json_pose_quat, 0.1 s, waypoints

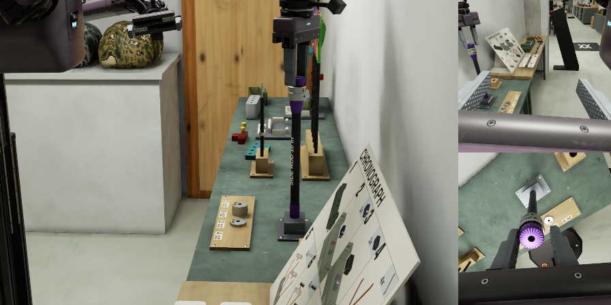R 613 -239 330, 0 0 -100, -56 -83 1, 38. L 297 156 382, 9 -99 -7, -99 -8 -14, 110. Base. Camera 478 -1564 583, 0 96 -29, 100 0 -1
{"right": {"position": [0.613, -0.239, 0.330], "rotation": [0.002, 0.957, -0.291, -0.001], "gripper": 0.038}, "left": {"position": [0.297, 0.156, 0.382], "rotation": [0.423, 0.506, -0.529, 0.535], "gripper": 0.110}, "base": [0.000, 0.000, 0.000]}

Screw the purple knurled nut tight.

{"right": {"position": [0.613, -0.239, 0.331], "rotation": [0.001, 0.998, -0.060, 0.000]}, "left": {"rotation": [0.422, 0.505, -0.529, 0.535]}, "base": [-0.001, 0.000, 0.000]}
